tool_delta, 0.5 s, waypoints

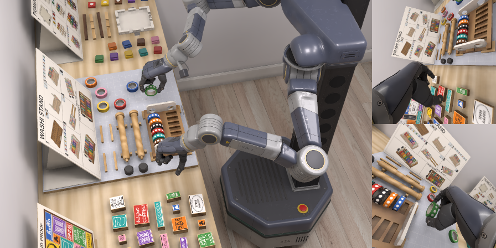R -152 1365 1310, -18 98 -2, -98 -18 -12, 26, tips 15 18 124, 15 74 125, 7 43 72, -10 40 64, -21 39 58. L -76 1314 928, -19 94 -29, 83 0 -55, 34, tips 15 -13 124, 15 -80 126, 6 -44 74, -10 -40 66, -21 -39 60. Base. Camera 1476, -1 77 64, 100 2 0

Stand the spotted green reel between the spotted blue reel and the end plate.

R564498515513484493484t501516497i502483497m500500494r500500494l500500495 L499501501500500500499t500500500i500499500m500500500r500500500l500500500 B500500500
